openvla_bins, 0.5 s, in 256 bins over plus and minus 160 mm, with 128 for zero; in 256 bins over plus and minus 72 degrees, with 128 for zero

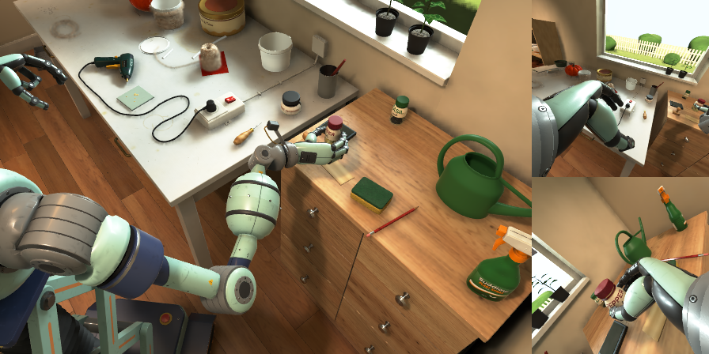R 178 -115 1048, 50 -52 69, 86 39 -34, 37, tips 15 19 125, 21 71 126, 4 72 125, -13 68 121. L -476 -191 876, 69 49 54, -16 82 -55, 66, tips 15 -6 124, 24 -87 126, 6 -87 125, -10 -40 66. Camera 1708, -3 -62 -78

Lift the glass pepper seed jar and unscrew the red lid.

61 133 120 127 106 100 59 128 128 128 128 128 128 128 128 128 128 128 128 145 156 152 138 115 160 160 128 126 128 128 129 128 129 131 128 128 128 129
